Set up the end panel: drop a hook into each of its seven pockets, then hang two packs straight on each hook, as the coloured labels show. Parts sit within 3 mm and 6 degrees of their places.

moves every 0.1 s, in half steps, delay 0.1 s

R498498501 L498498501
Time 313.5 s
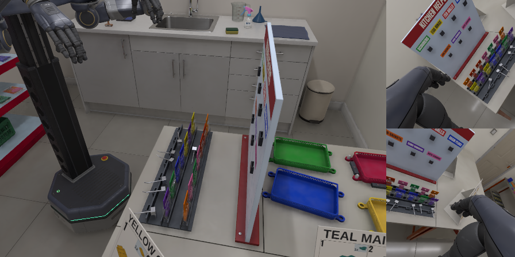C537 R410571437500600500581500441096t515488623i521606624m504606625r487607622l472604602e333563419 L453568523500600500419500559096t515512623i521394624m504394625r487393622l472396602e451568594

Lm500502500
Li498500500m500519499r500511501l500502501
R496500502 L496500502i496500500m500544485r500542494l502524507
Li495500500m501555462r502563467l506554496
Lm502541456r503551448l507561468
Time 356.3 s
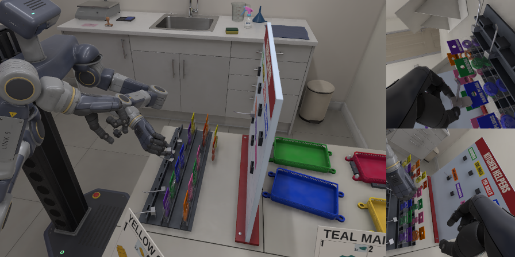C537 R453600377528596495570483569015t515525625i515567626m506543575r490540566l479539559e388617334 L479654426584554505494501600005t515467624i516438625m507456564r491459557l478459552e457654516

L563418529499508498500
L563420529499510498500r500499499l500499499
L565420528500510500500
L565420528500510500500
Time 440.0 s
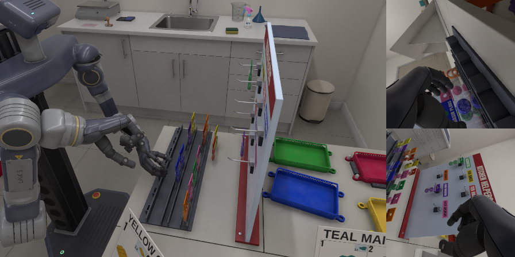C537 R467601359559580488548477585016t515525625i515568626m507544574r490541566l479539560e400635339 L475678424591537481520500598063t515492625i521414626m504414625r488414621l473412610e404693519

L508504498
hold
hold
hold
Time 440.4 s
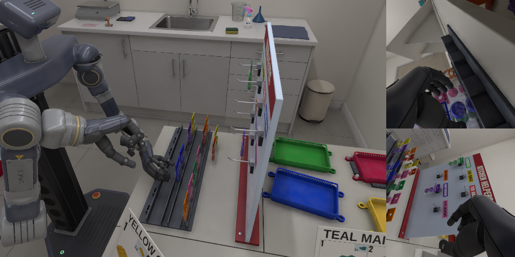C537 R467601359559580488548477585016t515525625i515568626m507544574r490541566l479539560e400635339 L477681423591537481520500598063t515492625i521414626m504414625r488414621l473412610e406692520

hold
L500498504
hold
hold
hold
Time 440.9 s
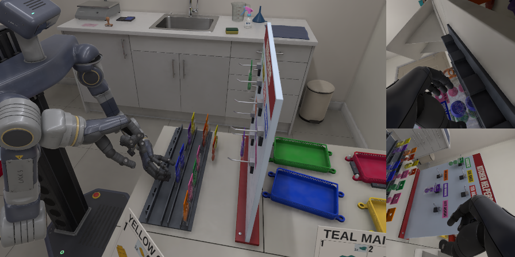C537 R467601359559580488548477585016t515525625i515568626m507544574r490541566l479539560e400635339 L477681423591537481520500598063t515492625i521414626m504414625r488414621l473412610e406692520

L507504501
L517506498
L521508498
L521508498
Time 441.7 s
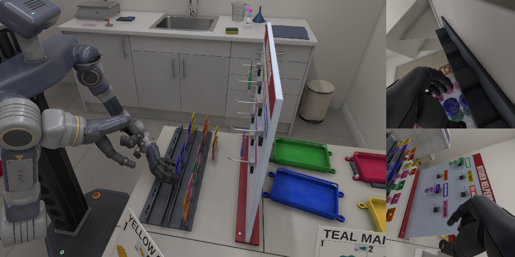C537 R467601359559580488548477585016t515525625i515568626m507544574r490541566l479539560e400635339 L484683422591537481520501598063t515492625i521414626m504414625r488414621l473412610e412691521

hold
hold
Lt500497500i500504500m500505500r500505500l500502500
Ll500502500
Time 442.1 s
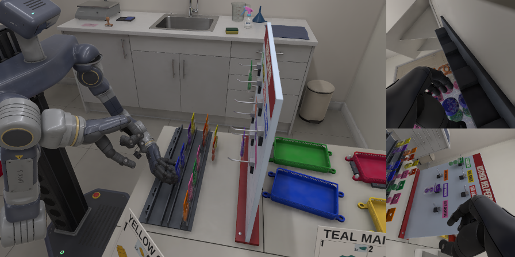C537 R467601359559580488548477585016t515525625i515568626m507544574r490541566l479539560e400635339 L484683422591537481520501598063t515492625i521414626m504414625r488414621l473412610e412691521

Li500504500l500501499
Lt499497500i500502500m500502500r500502500l499498498
hold
Li500502500m500502500l499501498
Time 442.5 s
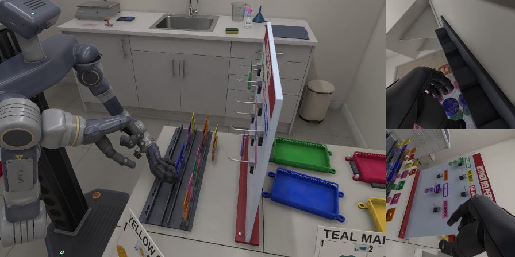C537 R467601359559580488548477585016t515525625i515568626m507544574r490541566l479539560e400635339 L484683422591537481520501598055t515489625i521419626m504419625r488418621l473417611e412691521

Lt500494499i500504499r500506500l500506499
hold
L498488501t501493499i500504499m500503499r500503500l500506500
L498470501i500504500m500503499r500500501
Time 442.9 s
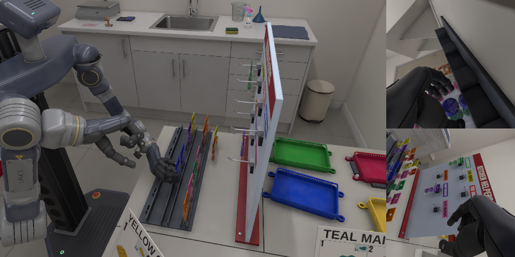C537 R467601359559580488548477585016t515525625i515568626m507544574r490541566l479539560e400635339 L484683422591537481520500598053t515488624i521421625m504420625r487422621l473421609e412691521

L499454503t499495500i500503501m500502500
L499442503t498496500i500502500
L506434490t498497500r500501499
L519426471t499498500i500501500
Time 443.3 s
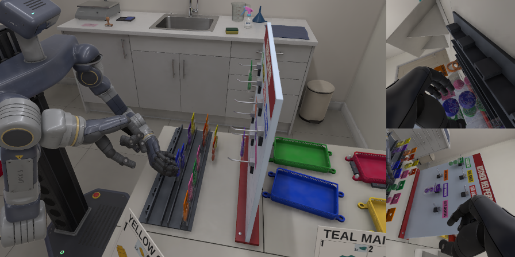C537 R467601359559580488548477585016t515525625i515568626m507544574r490541566l479539560e400635339 L484673422591537481520500598053t516489625i521421625m504421625r487421622l473423609e419688520

L530420456m500501500
L533414448t499498500
L536412447
L536410447t499498500
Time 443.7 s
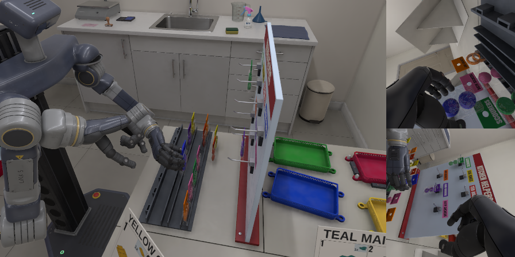C537 R467602359559580488548477585016t515525625i515568626m507544574r490541566l479539560e400635339 L491655412591538481520500598053t515490625i521421626m504421625r487422621l473423609e440677512

L536410447
L535410448
L535412449
L537412449t499497500e535414449
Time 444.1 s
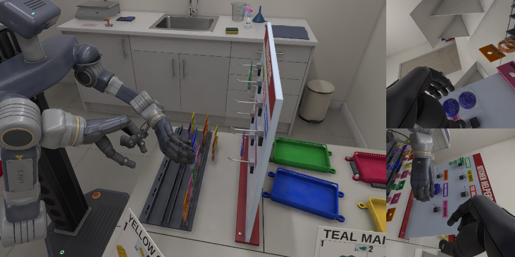C537 R467602359559580488548477585016t515525625i515568626m507544574r490541566l479539560e400635339 L498638401591538482520500598054t515490625i521421626m504421625r487422621l473423609e454660499

L537412449
L537412449
L539420452
L542432459
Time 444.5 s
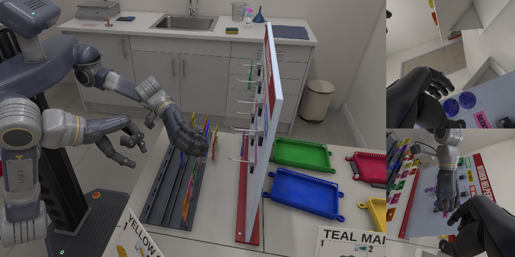C537 R467602359559580488548477585016t515525625i515568626m507544574r490541566l479539560e400635339 L508617387591538481520500598053t515490625i521421626m504422625r487422621l473423609e460641487

L541454471
L538480486l501501500
L528496498
L512500501
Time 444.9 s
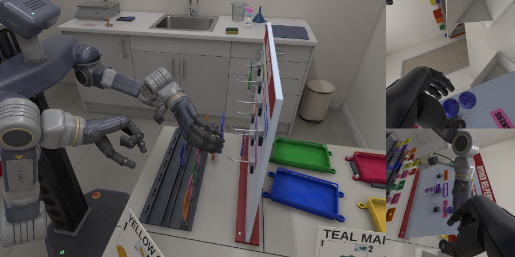C537 R467602359559580488548477585016t515525625i515568626m507544574r490541566l479539560e400635339 L517609381591538481520500598054t515490625i521421626m504422625r487422621l473423609e459629479

L501500502
hold
hold
L509500500501502497500l499500500
L520502495503502496500
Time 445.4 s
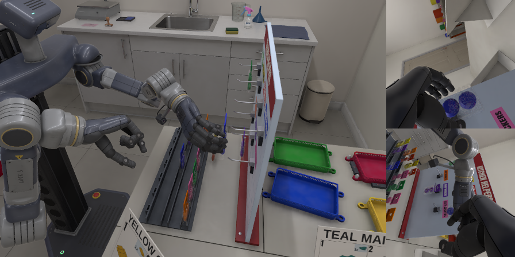C537 R467601359559580488548477585016t515525625i515568626m507544574r490541566l479539560e400635339 L518609381591537481520501598054t515490625i521421626m504422625r487422621l473423609e459629478

L522506496
L521508497l500501500
L521508498
L525504497
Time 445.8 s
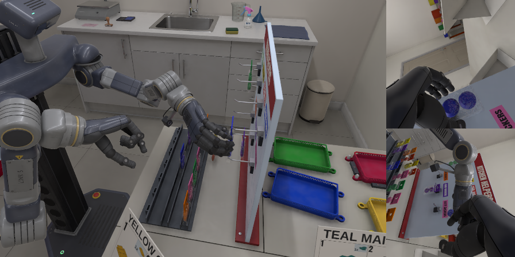C537 R467602359559580488548477585016t515525625i515568626m507544574r490541566l479539560e400635339 L522611380591536481521499598053t515490625i521421626m504421626r487422621l472423609e458627477

L530502497
L530500497
L528500498
L523500498
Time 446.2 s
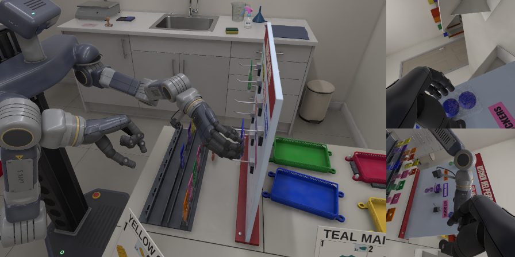C537 R467602359559580488548477585016t515525625i515568626m507544574r490541566l479539560e400635339 L529612378591536481521499598053t515490625i521421626m504421626r487422621l473423609e457625475

L513500498
L501502502
L497502504
L498500505502500499500
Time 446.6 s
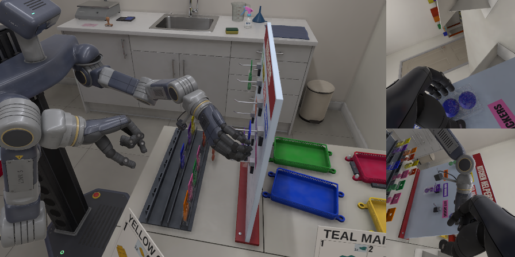C537 R467602359559580488548477585016t515525625i515568626m507544574r490541566l479539560e400635339 L533613377591537481521499598053t515490625i521421626m504421626r487422621l473423609e457623473

hold
hold
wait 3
L495498504
hold
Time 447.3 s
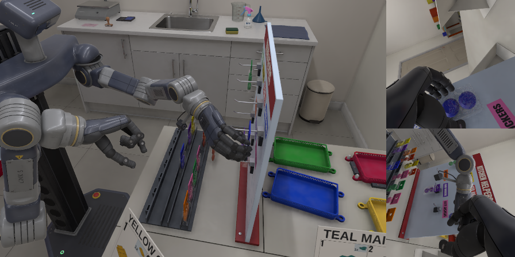C537 R467601359559580488548477585016t515525625i515568626m507544574r490541566l479539560e400635339 L533613378591536481521498598053t515490625i521421626m504421626r487422621l473423609e457623473

L497498504
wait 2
Lt500498500
Lt500501500i500501500m500501500l500500501
Lt500502500i500498500m500498500r500498500l500498500
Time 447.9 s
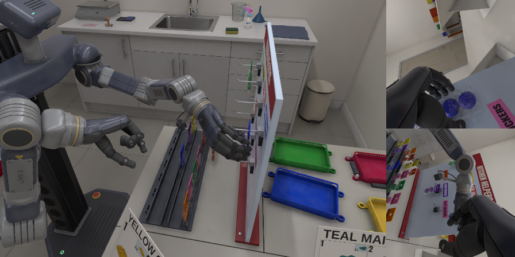C537 R467601359559580488548477585016t515525625i515568626m507544574r490541566l479539560e400635339 L532613378591536481521498598054t515490625i521421626m504421626r487422621l473423609e457623473

Lt500503500i500497500m500497500r500497500l500497500
Lt500504500i500495500m500495500r500495500l500496499
Lt500502500i500494500m500494500r500494500l500492500
Lt500499500r500495500
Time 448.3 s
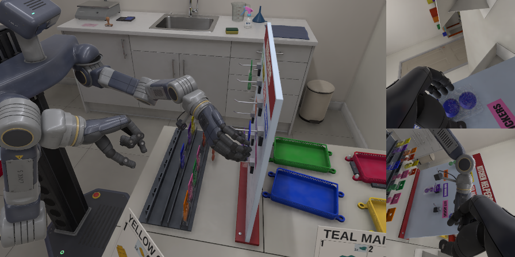C537 R467601359559580488548477585016t515525625i515568626m507544574r490541566l479539560e400635339 L532613378591536481521498598059t515493625i521418626m504419626r487419621l473420609e457623473

hold
L489498505
L473498509l500499500
L455500513
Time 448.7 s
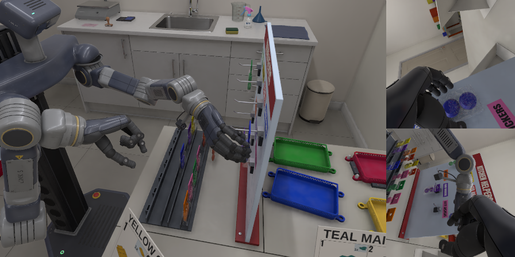C537 R467602359559580488548477585016t515525625i515568626m507544574r490541566l479539560e400635339 L532613378591536481521498598063t515493625i521414626m504414626r487414621l473414609e457623473

L438498515
L430508525500498500500l500499500
L424524539502496499500
L428542553504492498500e507556546
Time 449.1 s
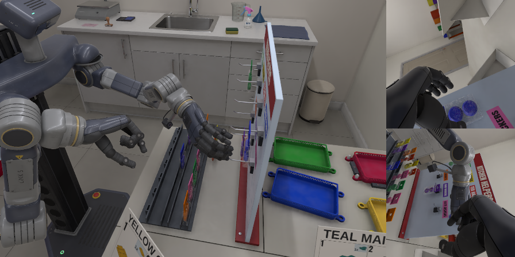C537 R467601359559580488548477585016t515525625i515568626m507544574r490541566l479539560e400635339 L522613380591536481521498598063t515492625i521414626m504414626r487414621l472412609e459631479

L438556564505488497500
L447566570505486497500
L450568571505486497500
L449568569505490497500
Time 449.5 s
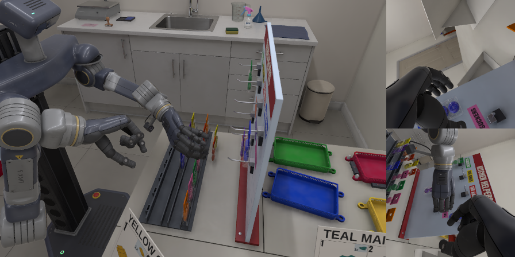C537 R467601359559580488548477585016t515525625i515568626m507544574r490541566l479539560e400635339 L507623392593535488515495599063t515492625i521414626m504414626r487414621l472412609e459645489

L447568570504494498500
L448566572
L451566573501500502500
L452568575499506503500
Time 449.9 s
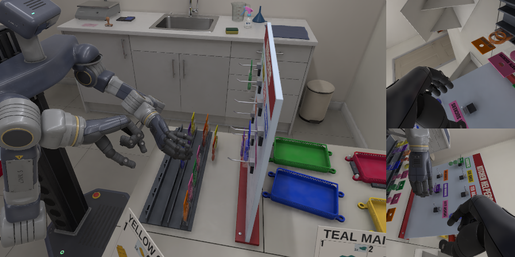C537 R467601359559580488548477585016t515525625i515568626m507544574r490541566l479539560e400635339 L495639409594533494509493599063t515492625i521414626m504414626r487414621l472412609e454660501

L450568575497510504500e436572587
L452570575495512504500e419572589
L454572574495514504500e393572587
L461568566495512504500e382562573
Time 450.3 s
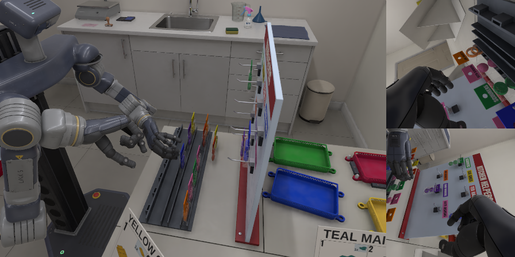C537 R467602359559580488548477585016t515525625i515568626m507544574r490541566l479539560e400635339 L484654425593535487515496599063t515492625i521414626m504414626r487414621l472412609e439676519

L473558553497510504500e382550546
L483554544499508503500e390538529
L491554540499504503500e411518532
L501564539499502503500e438498550
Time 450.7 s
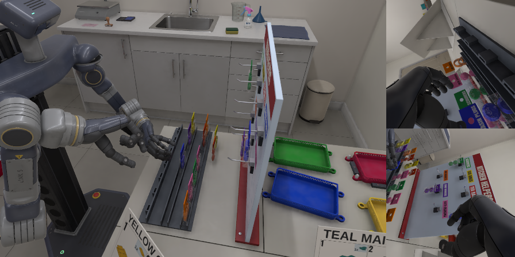C537 R467601359559580488548477585016t515525625i515568626m507544574r490541566l479539560e400635339 L478667436591536478524499597063t515492625i521414626m504414626r487414621l472412609e413688531

L510566535e465488555
L519548522e492490533
L519524506
L512508501
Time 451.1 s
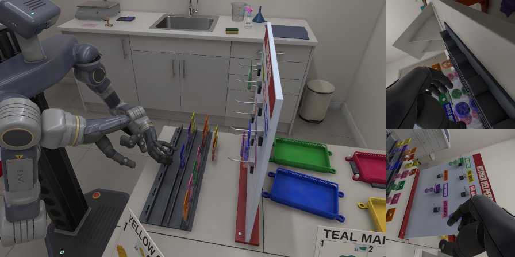C537 R467601359559580488548477585016t515525625i515568626m507544574r490541566l479539560e400635339 L479679442590537477525500597063t515492625i521414626m504414626r487414621l472412609e404687540

hold
hold
L506500499498496501500
L513504496498492501500
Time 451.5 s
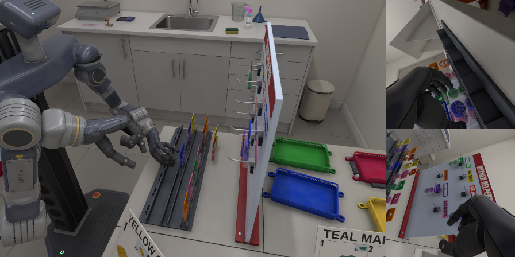C537 R467601359559580488548477585016t515525625i515568626m507544574r490541566l479539560e400635339 L481681442590537477525499597063t515492625i521414626m504414626r487414621l472412609e405687540

L518508496
L521508497500496500500
L521508497
L516506497
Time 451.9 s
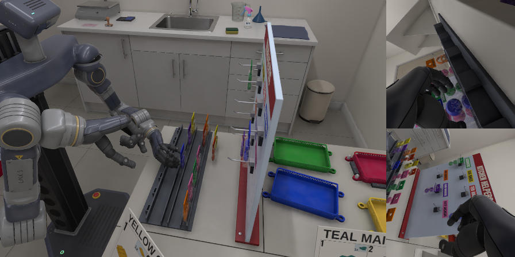C537 R467601359559580488548477585016t515525625i515568626m507544574r490541566l479539560e400635339 L485682441591538481521500598063t515492625i521414626m504414626r487414621l472412609e406688536

hold
hold
L498498501
hold
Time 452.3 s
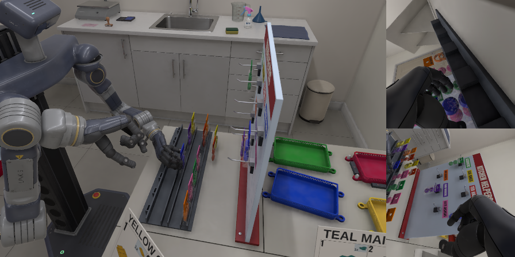C537 R467601359559580488548477585016t515525625i515568626m507544574r490541566l479539560e400635339 L488683441591538481520500598063t515492625i521414626m504414626r487414621l472412609e408688536

hold
L499500503
hold
Lt500496500i500504500m500505500r500505500l500505500
hold
Li500504500l500504500
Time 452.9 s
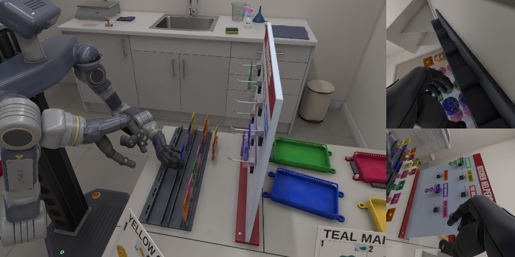C537 R467601359559580488548477585016t515525625i515568626m507544574r490541566l479539560e400635339 L488683441591538481520500598063t515492625i521414626m504414626r487414621l472412609e408688536

Li500501500m500501500
Lt500494500i500503500m500502500
Lt500493499m500503499
L498490501t500493499i500504499r500505500l500505500
L498472501i500504499m501504499r500506500l500506500
